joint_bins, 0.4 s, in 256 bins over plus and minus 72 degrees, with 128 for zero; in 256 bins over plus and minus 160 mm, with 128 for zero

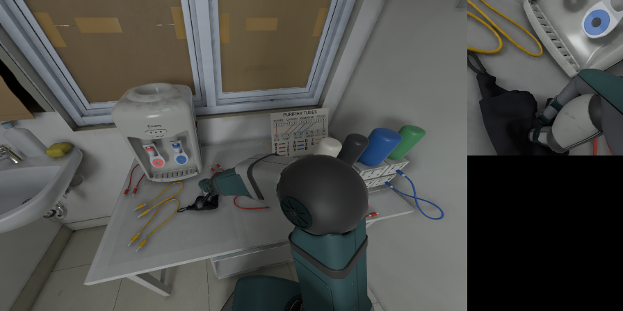R joints -47 19 121 4 0, 399 391 775, 0 0 -100, 68 74 0, 0, tips 14 35 125, 18 48 125, 7 45 63. Torso joints 437. Base. Camera 22 190 1397, 73 15 -66, 20 -98 0

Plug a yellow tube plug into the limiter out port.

130 136 117 130 128 0 128 128 128 128 128 128 128 128 128 128 128 128 128
